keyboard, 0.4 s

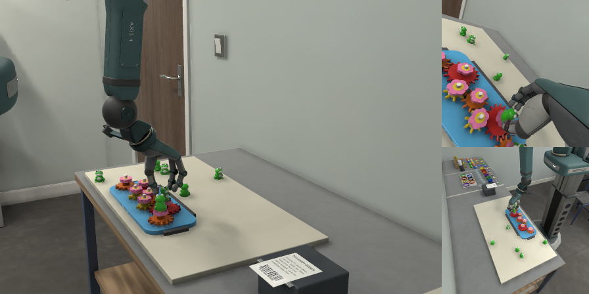R -138 415 1113, 0 100 0, 79 0 62, 30, tips 16 23 124, 25 67 126, 6 69 124. Base. Camera 503, 0 27 96, 100 0 0

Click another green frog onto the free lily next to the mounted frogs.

> d13 r30 w28 q2 z11 thumb 0 3 1 index -1 2 0
